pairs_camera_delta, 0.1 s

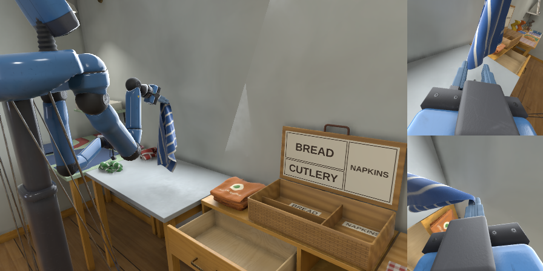R -208 -186 1579, 60 26 76, 27 -96 12, 2. L -398 72 1729, 99 16 -6, -11 27 -96, 35. Base. Camera 1547, -7 -96 -27

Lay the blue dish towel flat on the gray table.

R: position x=+0 y=+0 z=+0 grip=-2 | base forward=+0 left=+0 turn_left=+0.0
